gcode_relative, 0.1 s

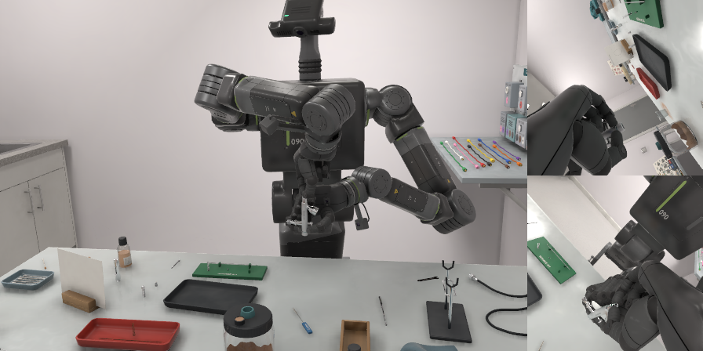R 437 -35 218, -4 -4 -100, -99 -16 5, 0, tips 18 35 106, 19 54 108, 6 44 67, -10 41 60, -21 40 55. L 446 -44 151, 91 -33 -24, 34 94 0, 0, tips 18 -35 106, 19 -54 108, 7 -45 63, -10 -43 56, -22 -42 51. Base. Camera 1378 -68 502, -97 -5 -24, -4 100 -4

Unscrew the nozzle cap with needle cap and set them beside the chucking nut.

T1 G91 G1 X0.0 Y0.4 Z0.4 A0.2 B-0.1 C-4.0 S0.2
T1 M100 (thumb) 0.0 -1.0 0.0
T1 M100 (index) 0.0 1.0 0.0
